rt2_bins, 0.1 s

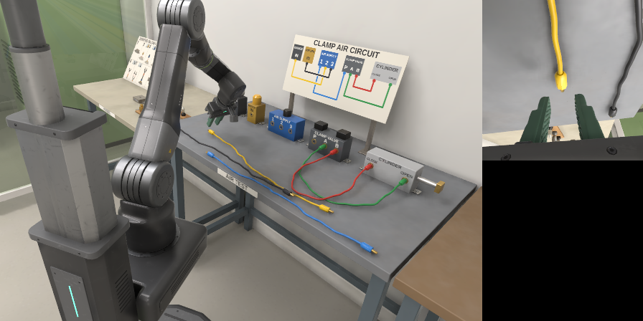R 643 69 57, 31 48 -83, -84 55 1, 28. Base. Camera -554 -466 603, 83 28 -48, 34 -94 4

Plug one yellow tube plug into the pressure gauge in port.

0 129 129 120 128 128 128 190 128 128 128
